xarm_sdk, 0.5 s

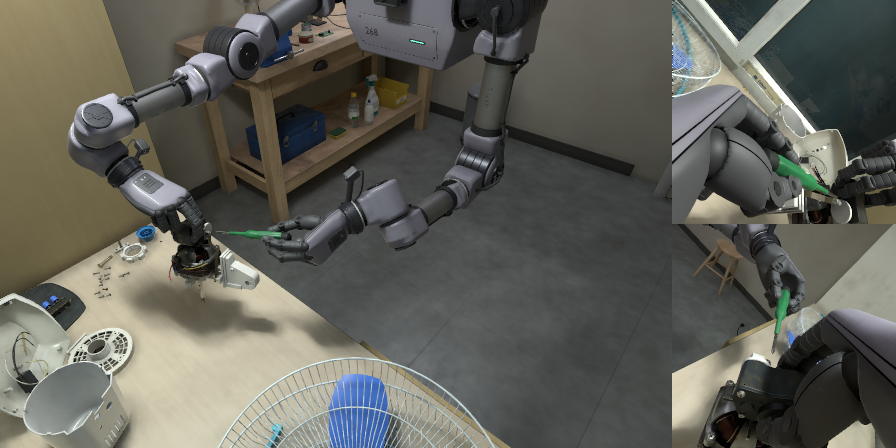R 630 -72 253, -5 19 -98, -32 93 20, 37, tips 16 15 124, 22 66 126, 5 69 125, -12 43 55, -28 40 51. L 539 71 260, 49 -86 -13, -85 -50 17, 8, tips 14 -33 124, 21 -57 126, 5 -55 125, -12 -43 56, -28 -41 50. Base. Camera 889 581 797, -54 -53 -65, -67 74 -4
right.set_servo_cartesian([629.6, -71.6, 252.8, 168.6, 0.9, -161.2])
right.set_gripper_position(326)
right.move_thumb(15.8, 15.4, 124.3)
right.move_index(22.1, 65.9, 125.9)
right.move_middle(5.0, 68.6, 125.3)
right.move_ring(-11.8, 42.9, 55.5)
right.move_little(-27.8, 40.3, 50.7)
left.set_servo_cartesian([539.0, 70.9, 260.3, 127.0, -77.7, -6.9])
left.set_gripper_position(71)
left.move_thumb(14.1, -33.2, 123.9)
left.move_index(21.3, -57.3, 125.8)
left.move_middle(5.0, -55.1, 125.0)
left.move_ring(-11.8, -42.6, 55.8)
left.move_little(-27.9, -40.7, 50.5)
base.move(0.0, 0.0, 0.0)

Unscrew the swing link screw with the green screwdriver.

right.set_servo_cartesian([630.8, -71.9, 256.1, 168.6, 0.9, -161.3])
right.set_gripper_position(195)
right.move_thumb(17.5, 48.4, 115.4)
right.move_index(21.1, 51.8, 121.6)
right.move_middle(5.0, 54.2, 119.6)
right.move_ring(-11.6, 42.2, 56.0)
right.move_little(-27.4, 39.8, 50.9)
left.set_servo_cartesian([539.7, 70.4, 260.5, 127.5, -77.8, -7.4])
left.set_gripper_position(0)
left.move_thumb(18.1, -52.0, 116.9)
left.move_index(20.3, -44.1, 120.7)
left.move_middle(5.0, -46.3, 120.7)
left.move_ring(-11.6, -42.3, 56.1)
left.move_little(-27.6, -40.4, 50.4)
base.move(0.0, -0.1, 0.0)
